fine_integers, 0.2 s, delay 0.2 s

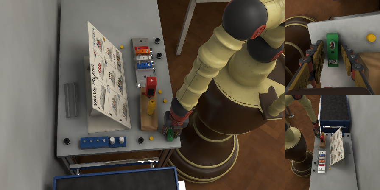R 357 178 33, 0 0 -100, 100 -8 0, 36. Base. Camera 616 617 1280, -11 -45 -89, -99 10 7
35750,17770,3319,-23117,-21260,-66,3650,0,0,0

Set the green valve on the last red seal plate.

35785,17786,3396,-23112,-21267,-78,1951,0,4,0
